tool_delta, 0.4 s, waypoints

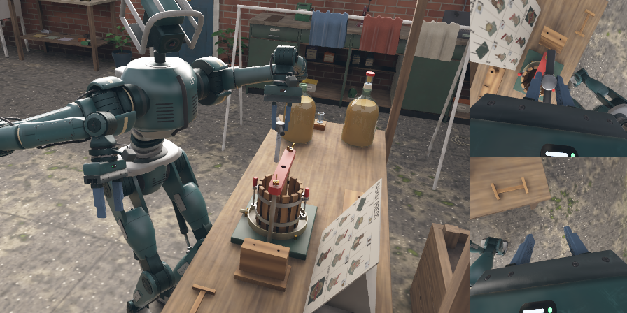R -277 593 823, 13 92 -38, -33 -32 -89, 60. L 160 489 1144, -2 94 -34, -100 1 9, 27. Base. Camera 913, 2 46 89, 100 -5 0

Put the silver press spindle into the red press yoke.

R501500500500500499500 L500500499500500500473 B523446612
